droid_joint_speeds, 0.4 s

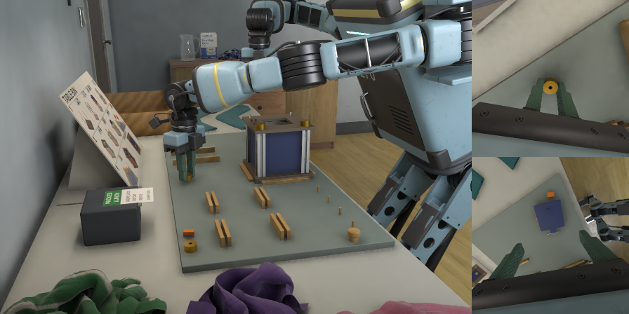R joints 148 72 -120 135 -82 84 -13, 356 -312 197, 1 0 -100, -96 29 0, 98. L joints 107 -7 -107 32 99 -75 -6, 631 18 33, 0 0 -100, -70 -71 0, 24. Torso joints 421. Base. Camera 705 1114 449, -17 -93 -32, -98 19 -2

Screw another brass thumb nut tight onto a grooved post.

[0.00, 0.00, 0.00, 0.00, 0.00, 0.00, 0.00, 0.11, 0.37, 0.27, -0.07, 0.79, 0.14, -0.06, 1.10, 0.87, -0.001, 0.000, 0.000, 0.000]
